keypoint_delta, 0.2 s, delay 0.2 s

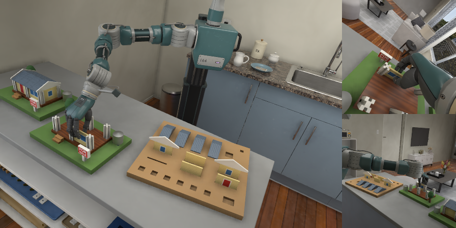R -249 590 735, -1 100 -6, -49 -6 -87, 18, tips 15 31 125, 24 63 126, 7 63 126, -10 40 65, -22 39 58. Base. Camera 1538, 8 53 85, 99 -15 0

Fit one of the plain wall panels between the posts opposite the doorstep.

R504482500501499503497499496t500500500i500500500m500500500r500500501l501500501 B500500500
